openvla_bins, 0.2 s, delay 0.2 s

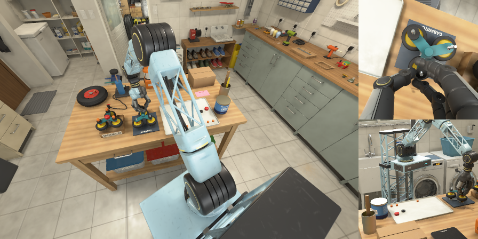R -268 -83 1021, 11 78 62, -86 38 -33, 22, tips 0 -16 174, 30 -1 174, 0 29 179, -30 -5 173. Camera 1710, 0 -65 -76

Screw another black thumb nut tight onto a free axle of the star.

129 129 128 128 143 143 12 128 128 128 128 128 128 128 128 128 128 128 128
